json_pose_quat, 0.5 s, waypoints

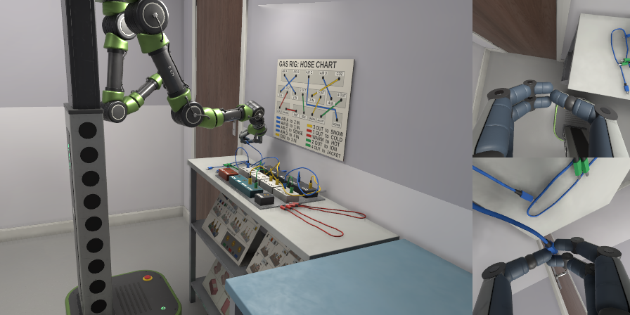R 637 10 965, -4 72 -69, -92 25 32, 0, tips 0 -8 127, 12 12 131, -12 -1 128. L 403 268 1068, 42 11 -90, 3 -99 -11, 0, tips 0 7 129, 12 -6 130, -12 -6 130. Base. Camera -272 -1547 1334, 47 85 -24, 88 -47 3
{"right": {"position": [0.637, 0.010, 0.965], "rotation": [0.198, -0.511, 0.764, 0.340], "gripper": 0.000, "thumb": [0.000, -0.008, 0.127], "index": [0.012, 0.012, 0.131], "middle": [-0.012, -0.001, 0.128]}, "left": {"position": [0.403, 0.268, 1.068], "rotation": [0.056, -0.975, -0.004, -0.214], "gripper": 0.000, "thumb": [0.000, 0.007, 0.129], "index": [0.012, -0.006, 0.130], "middle": [-0.012, -0.006, 0.130]}, "base": [0.000, 0.000, 0.000]}

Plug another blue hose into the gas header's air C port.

{"right": {"position": [0.622, -0.050, 1.025], "rotation": [0.250, -0.420, 0.764, 0.422], "thumb": [0.000, -0.002, 0.124], "index": [0.012, 0.004, 0.127], "middle": [-0.012, -0.003, 0.127]}, "left": {"position": [0.463, 0.168, 1.038], "rotation": [-0.085, -0.933, 0.217, -0.274], "thumb": [0.000, 0.005, 0.128], "index": [0.012, -0.005, 0.130], "middle": [-0.012, -0.005, 0.130]}}
